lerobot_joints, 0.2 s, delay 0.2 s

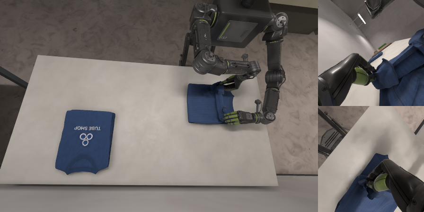R joints 95 5 -101 105 92 -83 9, 320 9 894, 1 -67 -75, 0 75 -67, 0, tips 12 35 125, 20 48 125, 4 51 125, -13 48 122, -28 49 109. L joints 51 22 -47 61 126 -66 -84, 544 10 892, 0 -69 -72, 0 72 -69, 2, tips 15 -35 126, 25 -51 126, 4 -53 127, -13 -48 122, -28 -49 109. Torso joints 386. Base. Camera 773 -487 1740, -31 9 -95, -2 99 10
{"right_j1.pos": 94.9, "right_j2.pos": 5.1, "right_j3.pos": -101.0, "right_j4.pos": 104.9, "right_j5.pos": 92.3, "right_j6.pos": -83.3, "right_j7.pos": 8.8, "right_grip.pos": 0, "right_thumb_x.pos": 11.5, "right_thumb_y.pos": 35.1, "right_thumb_z.pos": 125.2, "right_index_x.pos": 20.4, "right_index_y.pos": 47.8, "right_index_z.pos": 124.8, "right_middle_x.pos": 4.3, "right_middle_y.pos": 50.6, "right_middle_z.pos": 125.1, "right_ring_x.pos": -12.7, "right_ring_y.pos": 47.6, "right_ring_z.pos": 121.6, "right_little_x.pos": -28.0, "right_little_y.pos": 48.9, "right_little_z.pos": 109.4, "left_j1.pos": 51.2, "left_j2.pos": 22.0, "left_j3.pos": -46.9, "left_j4.pos": 60.6, "left_j5.pos": 126.0, "left_j6.pos": -66.4, "left_j7.pos": -84.3, "left_grip.pos": 2, "left_thumb_x.pos": 15.0, "left_thumb_y.pos": -34.5, "left_thumb_z.pos": 125.7, "left_index_x.pos": 24.7, "left_index_y.pos": -51.0, "left_index_z.pos": 126.0, "left_middle_x.pos": 3.5, "left_middle_y.pos": -52.8, "left_middle_z.pos": 126.7, "left_ring_x.pos": -12.8, "left_ring_y.pos": -47.5, "left_ring_z.pos": 122.0, "left_little_x.pos": -27.6, "left_little_y.pos": -48.7, "left_little_z.pos": 109.4, "t1.pos": 386.1, "forward.pos": 0.0, "left.pos": 0.0, "turn_left.pos": 0.0}

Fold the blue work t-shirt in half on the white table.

{"right_j1.pos": 94.9, "right_j2.pos": 6.3, "right_j3.pos": -101.2, "right_j4.pos": 106.0, "right_j5.pos": 92.0, "right_j6.pos": -83.3, "right_j7.pos": 8.7, "right_grip.pos": 0, "right_thumb_x.pos": 17.6, "right_thumb_y.pos": 61.9, "right_thumb_z.pos": 114.6, "right_index_x.pos": 19.8, "right_index_y.pos": 35.9, "right_index_z.pos": 119.4, "right_middle_x.pos": 4.7, "right_middle_y.pos": 44.1, "right_middle_z.pos": 121.8, "right_ring_x.pos": -12.3, "right_ring_y.pos": 47.9, "right_ring_z.pos": 122.0, "right_little_x.pos": -27.9, "right_little_y.pos": 48.9, "right_little_z.pos": 109.4, "left_j1.pos": 51.2, "left_j2.pos": 21.2, "left_j3.pos": -47.0, "left_j4.pos": 60.5, "left_j5.pos": 125.6, "left_j6.pos": -65.8, "left_j7.pos": -84.2, "left_grip.pos": 0, "left_thumb_x.pos": 17.4, "left_thumb_y.pos": -62.2, "left_thumb_z.pos": 115.2, "left_index_x.pos": 19.9, "left_index_y.pos": -37.3, "left_index_z.pos": 120.5, "left_middle_x.pos": 4.6, "left_middle_y.pos": -42.8, "left_middle_z.pos": 121.7, "left_ring_x.pos": -12.8, "left_ring_y.pos": -47.4, "left_ring_z.pos": 122.0, "left_little_x.pos": -27.5, "left_little_y.pos": -48.7, "left_little_z.pos": 109.4, "t1.pos": 386.1, "forward.pos": 0.0, "left.pos": 8.1, "turn_left.pos": 0.0}
